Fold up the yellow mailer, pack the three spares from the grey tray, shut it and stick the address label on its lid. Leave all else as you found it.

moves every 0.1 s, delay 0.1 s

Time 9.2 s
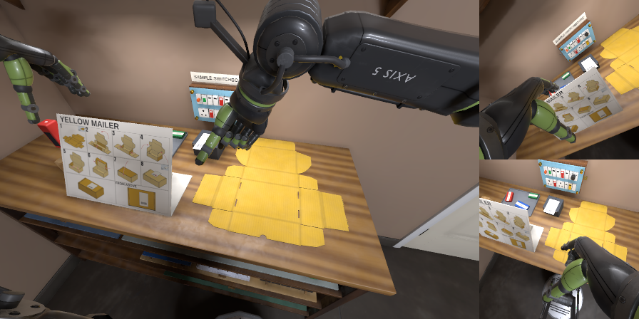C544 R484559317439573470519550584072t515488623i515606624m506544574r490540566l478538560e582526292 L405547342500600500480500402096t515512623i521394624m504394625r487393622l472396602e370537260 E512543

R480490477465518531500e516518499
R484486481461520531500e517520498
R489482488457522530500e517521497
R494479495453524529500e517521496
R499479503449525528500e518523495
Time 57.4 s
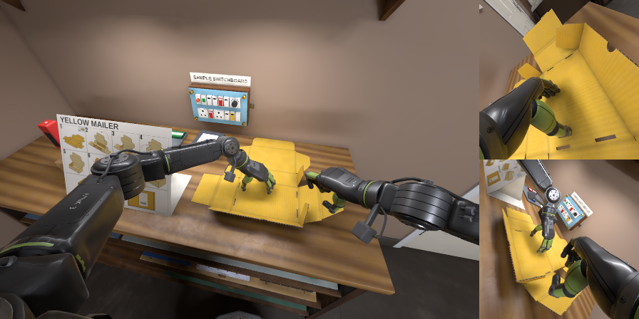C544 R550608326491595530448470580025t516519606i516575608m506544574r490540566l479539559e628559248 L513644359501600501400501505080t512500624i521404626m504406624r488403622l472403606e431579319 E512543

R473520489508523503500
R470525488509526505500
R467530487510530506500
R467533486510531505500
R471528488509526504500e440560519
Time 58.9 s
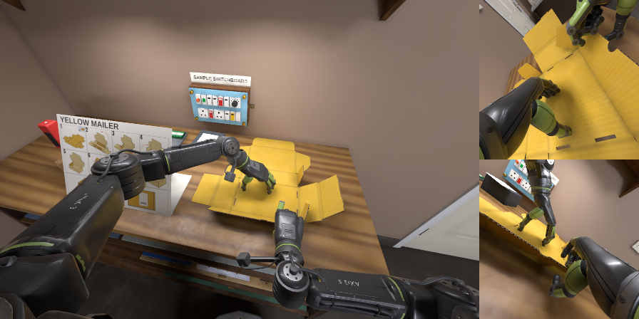C544 R529637324511584553516446582025t516519606i516575608m506544574r490540566l479539559e596607264 L513644359501600501400501505080t512500624i521404626m504406624r488403622l472403606e431579319 E512543

hold
hold
R500500500
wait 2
R499500499t500502500i500497500 L494506498
Rt501504500i501495500 L494498500
Ri501495500 L495490502
Ri501495500 L496481503500499500500
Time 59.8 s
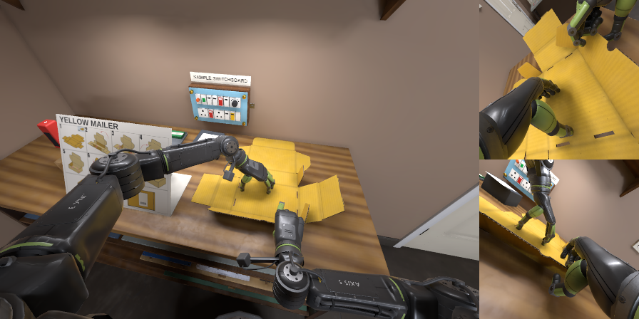C544 R529638323511584553516446582021t517522606i517571608m506544574r490540566l479539559e596607264 L512643358500600500400500506083t515501625i521404626m504403625r488403622l472403606e430579319 E512543

Ri500495500 L493468499500494500500t500501500
Rt500503500i500495500 L491467496500491500500
Rt500503500i500495500 L494481497
Rt500504500i501495500
Rt501504500i501495500 L500500500
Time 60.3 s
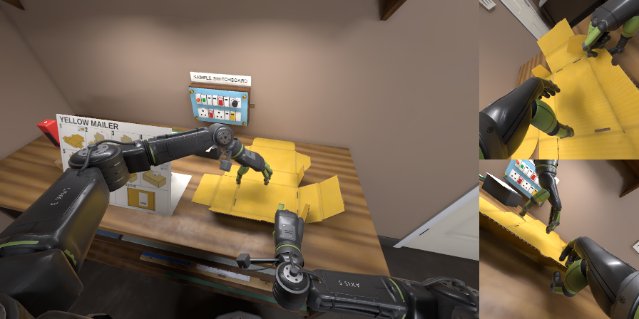C544 R529637323511584553516446582013t517526607i518564608m506544574r490540566l479539559e596607264 L509632359501600500400501497083t515503624i521404626m504404625r488403622l472403606e424573319 E512543

Rt501504500i501495500
Rt500504500i500495500
Rt499504500i500495500
Rt500504500i501495500
Rt500504500i501495500
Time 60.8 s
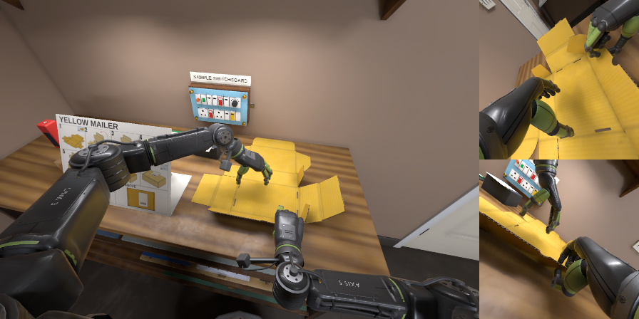C544 R529638323511584553516446582004t517531607i518557608m506544574r490540566l479539559e596607263 L509632359501600500400501497083t515503624i521404626m504404625r488403622l472403606e424573319 E512543

Rt500504500i500495500 L499498499
R500500499t500504499i500497499 L498494499500498500500
Rt500499499i500499499 L495487497501495500500
R500500500t501503497i501496497m500500499r500500499l500500499 L487476492501491501500
Rt501508496i502492495m500500497r500500497l500500497 L478469487500488500500
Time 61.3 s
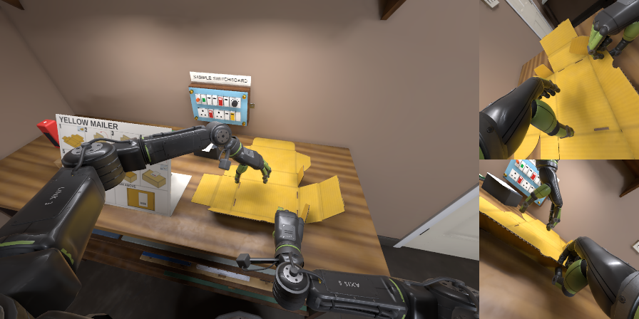C544 R529638323511584553516446582000t517535606i519552608m506544574r490540566l479539559e596607263 L507628358500600500400500492083t515503624i521404626m504404625r488403622l472403606e422571318 E512543

Rt501512494i502489493l501500497 L470472480500486500500
Rm500500497r500500497 L468479477500486500500
Rt501512494i502489493m500500497r500500497l501501498 L473486479500489500500
Ri502489493m500500497l501500498 L481492485499493500500
Rm500500497r500500497l500500498 L491496493499496500500
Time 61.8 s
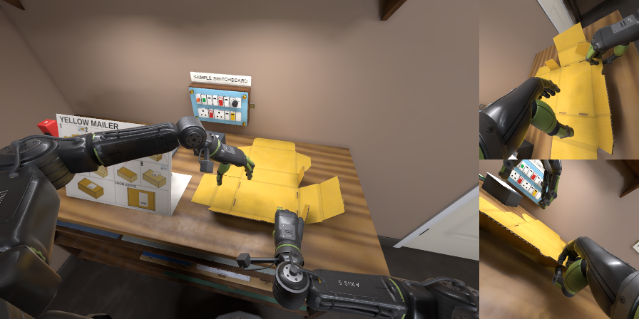C544 R529638324511584553516445582000t518536606i520550607m506545571r490540562l479540556e596607264 L493616348500600501405501470083t515503624i521404626m504404625r488403622l472403606e403563311 E512543

Rm500500497r500500497l500500498
R501500499
Rm500500497r500501497l500501498
hold
Rm500500497l500501498
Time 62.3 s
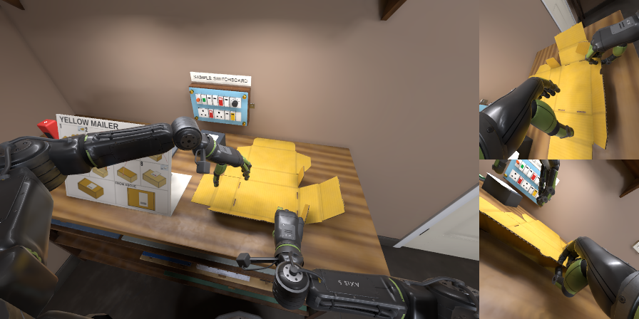C544 R529638324511584554516445582000t518536606i520550607m506545566r490541558l479540552e596607264 L491616347500600500406500467083t515503624i521404626m504404625r488403622l472403606e400563309 E512543

B500495500
Rm500500497r499501499l500501499 B500484500
B500470500
R506501498500500501500 B499458500
Rr500502499 L507498497 B499449500
